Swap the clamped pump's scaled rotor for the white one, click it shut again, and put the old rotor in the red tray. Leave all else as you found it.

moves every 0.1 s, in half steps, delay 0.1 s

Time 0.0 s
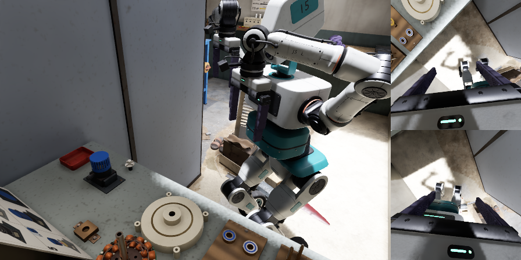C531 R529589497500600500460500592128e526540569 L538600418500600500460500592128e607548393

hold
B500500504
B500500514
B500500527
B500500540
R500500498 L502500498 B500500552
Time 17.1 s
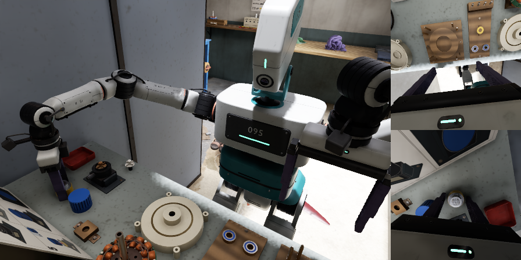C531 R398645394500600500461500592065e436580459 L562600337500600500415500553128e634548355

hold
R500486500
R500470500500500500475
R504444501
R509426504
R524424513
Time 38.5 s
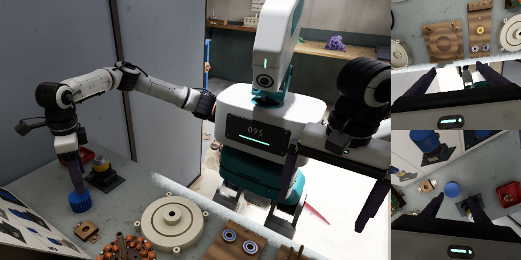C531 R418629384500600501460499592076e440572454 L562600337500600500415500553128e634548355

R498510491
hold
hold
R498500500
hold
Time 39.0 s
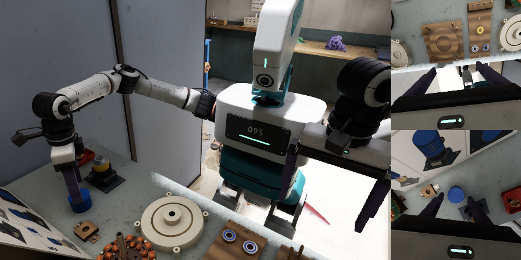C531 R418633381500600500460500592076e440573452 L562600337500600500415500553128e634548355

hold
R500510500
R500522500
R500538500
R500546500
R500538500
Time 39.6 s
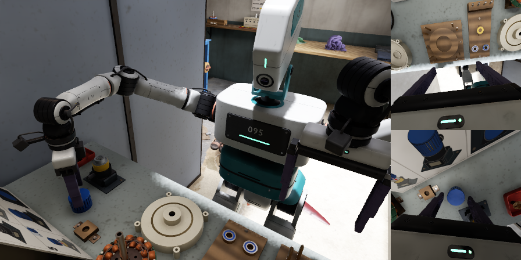C531 R417637380500600500460500592076e439575452 L562600337500600500415500553128e634548355

R500524500500500500473
R500512500
R500506500
hold
hold
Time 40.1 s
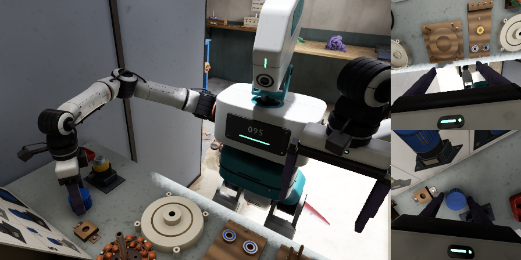C531 R417643380500600500460500592076e438577453 L562600337500600500415500553128e634548355

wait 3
R500500500500500500494
hold
hold
R500492500
R500484500
R502470500
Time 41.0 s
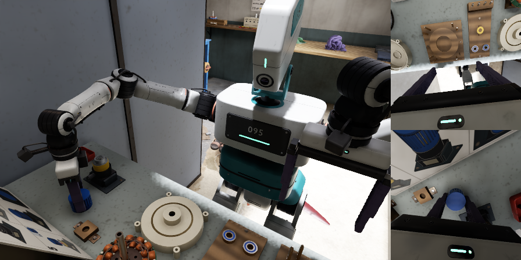C531 R417643381500600500460500592054e438577453 L562600337500600500415500553128e634548355

R501456504
R503440517
R508430530e509470526
R512426550e505470544
R515428564e502478558
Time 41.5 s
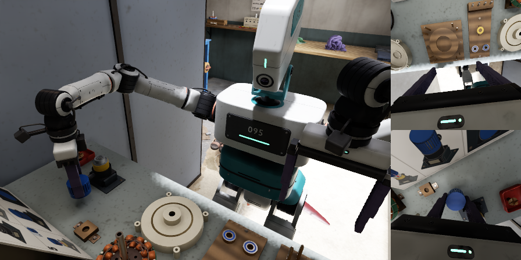C531 R418630384500600500460500592054e440572456 L562600337500600500415500553128e634548355

R518442573500500498500e499488565
R519458577
R518480571
R514498558
R510512539
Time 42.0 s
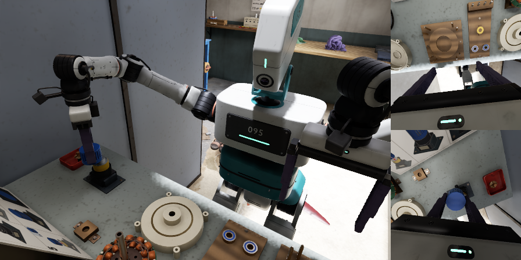C531 R423616403500600499460501592054e439570473 L562600337500600500415500553128e634548355

R505516524
R502510511
R501502504
hold
R500500500
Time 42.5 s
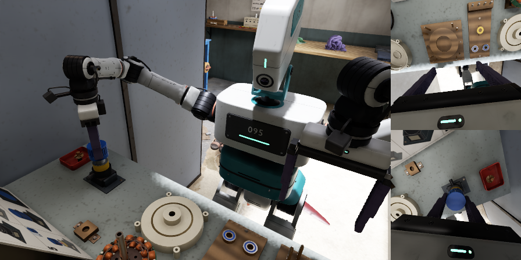C531 R425618409500600500460500592054e439573479 L562600337500600500415500553128e634548355

hold
R500508500
R500514500
R498526500
R498534500
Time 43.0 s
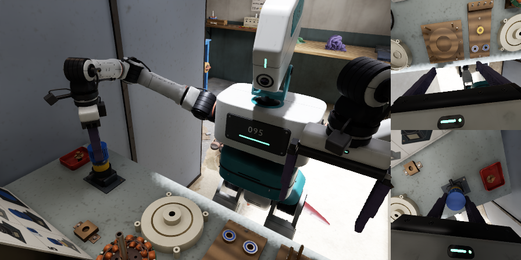C531 R425620409500600500460500592054e438574479 L562600337500600500415500553128e634548355

R500538500
R502536500
R500534500e498508508
R500530500
R500520498
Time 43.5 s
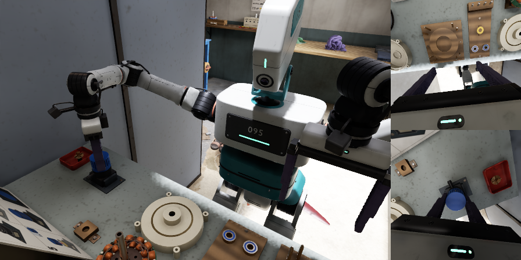C531 R425629409500600500460500592056e437578481 L562600337500600500415500553128e634548355

R500522498
R500524498
R500522500
R500514500
R500504498
R500498498
R500494498
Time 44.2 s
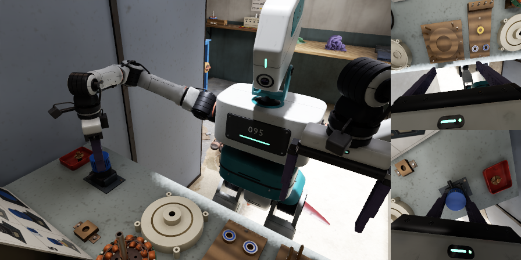C531 R425629409500600500460500592056e437578481 L563600337500600500415500553128e634548355

hold
hold
R500494498500500500517
hold
hold
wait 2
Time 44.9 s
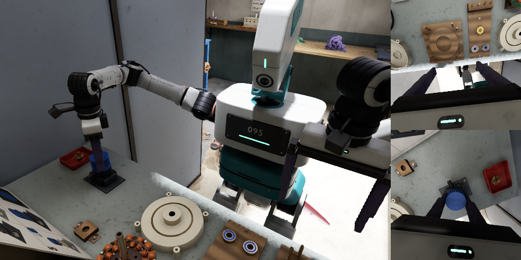C531 R425629409500600500460500592056e437578481 L562600337500600500415500553128e634548355

hold
R500494500500500500540
R500480500500500500540
R502458500500500500534
R505432503
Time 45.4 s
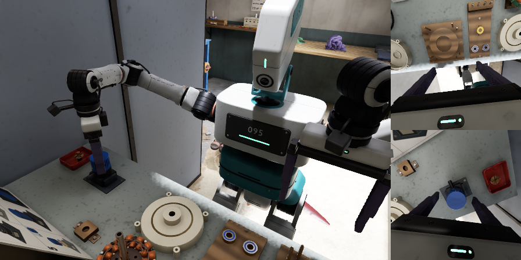C531 R425627409500600500460500592114e438577481 L562600337500600500415500553128e634548355

R517416506e514464491
R537416510e517460495
R544430513e516468501
R536454512
R523478507
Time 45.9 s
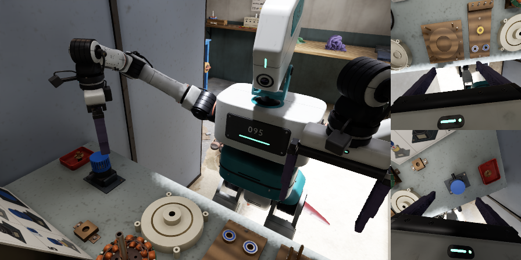C531 R431607410500600500460500592128e441568479 L563600337500600500415500553128e634548355

R510492502
hold
hold
hold
hold
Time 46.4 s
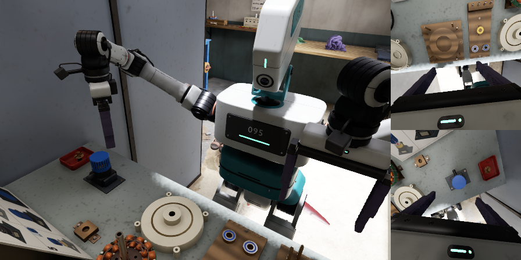C531 R434604411500600500460500592128e442567479 L562600337500600500415500553128e634548355

hold
hold
hold
hold
hold
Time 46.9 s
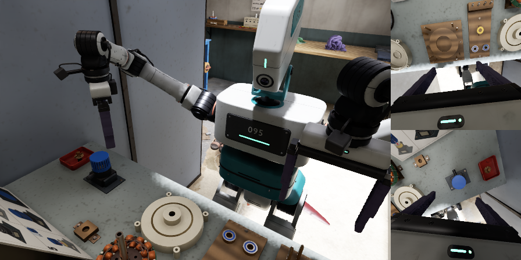C531 R434604411500600500460500592128e442567479 L562600337500600500415500553128e634548355

done
